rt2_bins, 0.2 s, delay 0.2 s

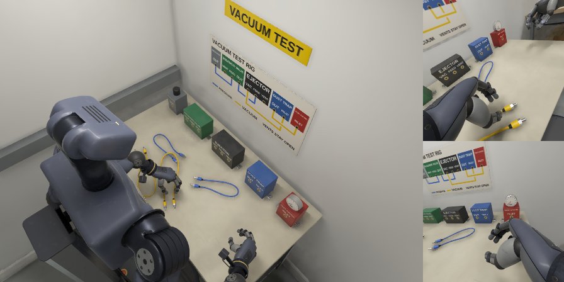R 350 -232 134, 21 71 -67, 98 -16 13, 26, tips 15 26 125, 24 67 125, 6 68 125, -10 40 66, -21 39 60. L 293 120 71, -11 -30 -95, -88 48 -5, 26, tips 15 -26 125, 24 -67 125, 6 -68 125, -10 -40 66, -21 -39 60. Base. Camera 14 -461 1246, 41 46 -79, 75 -66 1

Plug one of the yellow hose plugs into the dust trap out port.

0 128 128 128 128 128 128 186 128 128 128 128 128 128 128 128 128 128 128 128 128 128 128 127 125 115 149 121 129 185 128 128 128 128 128 128 128 128 128 128 128 128 128 128 128 128 128 128
